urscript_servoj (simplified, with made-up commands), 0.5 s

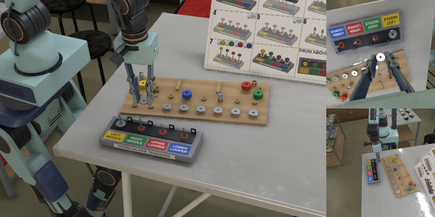R joints 3 12 -5 116 1 52 -109, 434 -49 98, 0 0 -100, -98 -19 0, 26. Torso joints 397. Base. Camera 1003 -885 870, -40 66 -63, 88 46 -8
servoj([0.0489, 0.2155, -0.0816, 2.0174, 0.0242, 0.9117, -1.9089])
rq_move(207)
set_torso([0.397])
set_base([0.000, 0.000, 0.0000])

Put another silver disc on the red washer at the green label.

servoj([0.1297, 0.2646, -0.1192, 1.9421, 0.0449, 0.9345, -1.9791])
rq_move(218)
